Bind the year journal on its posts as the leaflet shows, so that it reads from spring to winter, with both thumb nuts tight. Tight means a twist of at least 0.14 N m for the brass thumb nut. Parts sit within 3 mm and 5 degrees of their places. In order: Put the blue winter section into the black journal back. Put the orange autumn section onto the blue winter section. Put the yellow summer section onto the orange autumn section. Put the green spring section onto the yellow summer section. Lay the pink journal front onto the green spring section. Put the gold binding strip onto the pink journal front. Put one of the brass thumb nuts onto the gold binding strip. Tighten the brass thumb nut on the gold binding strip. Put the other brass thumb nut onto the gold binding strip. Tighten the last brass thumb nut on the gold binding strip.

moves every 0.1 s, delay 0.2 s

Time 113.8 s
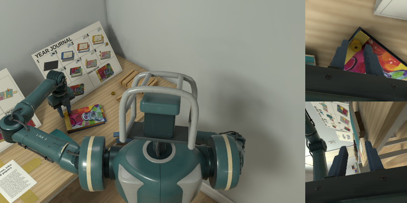C543 R459752463402518497518598509033e588758461 L399759506500600500553500585031e378703434

L500500500500480500500
L500500500500482500500
L500500500500481500500e500497499
L500500500500478500500
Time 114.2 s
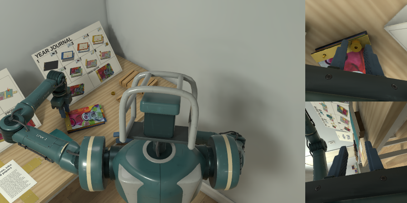C543 R459752463402518497518598509033e588758461 L399759506499600500514500599031e378703434

L500500500500466500500
L500500500500452499500
L500500500500445499500
L500500500500447500500e501496501
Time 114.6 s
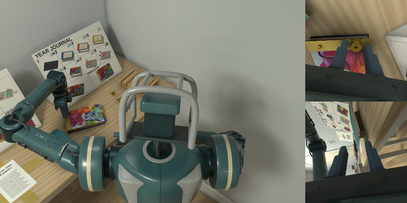C543 R459752463402518497518598509033e588758461 L399759506499600500472500596031e378703434

L500500500500466500500
L500500500500487500500
hold
L500500500500500500469
